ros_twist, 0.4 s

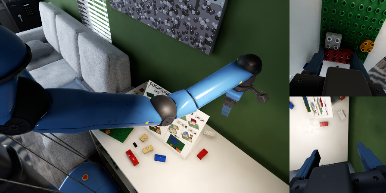R 718 -414 423, 17 0 -99, 98 13 17, 94. L 393 132 28, 0 1 -100, -94 -33 0, 62. Base. Camera 126 -548 978, 45 53 -72, 76 -65 0

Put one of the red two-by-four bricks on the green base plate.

right_twist: {linear: {x: 0.000, y: 0.000, z: 0.000}, angular: {x: 0.00, y: 0.00, z: 0.00}}
right_gripper: {position: 0.094}
left_twist: {linear: {x: -0.002, y: 0.000, z: -0.015}, angular: {x: 0.00, y: 0.00, z: 0.00}}
left_gripper: {position: 0.052}
cmd_vel: {linear: {x: 0.000, y: 0.000}, angular: {z: 0.000}}
